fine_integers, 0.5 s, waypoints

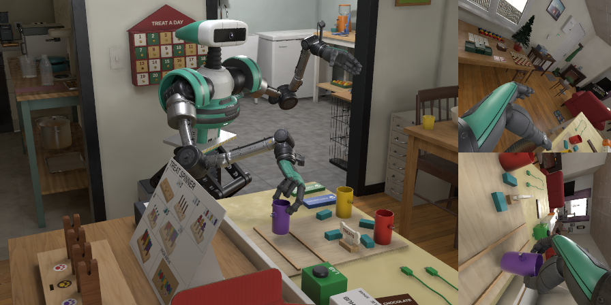R 567 -406 919, -19 -58 -79, 95 -31 -1, 46, tips 15 16 124, 24 77 125, 6 78 125, -10 41 57, -22 41 52. L 479 309 1232, 55 -75 -37, -77 -63 13, 96, tips 15 12 123, 21 -106 124, 4 -106 125, -13 -107 122, -28 -104 102. Base. Camera 1216 -1720 1592, -51 80 -32, 85 53 -1
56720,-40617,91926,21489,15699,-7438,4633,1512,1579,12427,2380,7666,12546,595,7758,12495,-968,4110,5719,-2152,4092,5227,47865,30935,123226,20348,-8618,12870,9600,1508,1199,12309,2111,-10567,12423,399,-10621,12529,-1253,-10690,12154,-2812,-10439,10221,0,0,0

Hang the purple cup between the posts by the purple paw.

56589,-40960,93250,21064,16268,-7261,3155,1603,3617,12026,2260,6615,12319,588,6700,12223,-1014,4348,5534,-2143,4157,5089,47858,30953,123225,20353,-8605,12865,9600,1507,1196,12310,2111,-10564,12424,399,-10618,12530,-1254,-10690,12154,-2812,-10437,10222,7,4,0
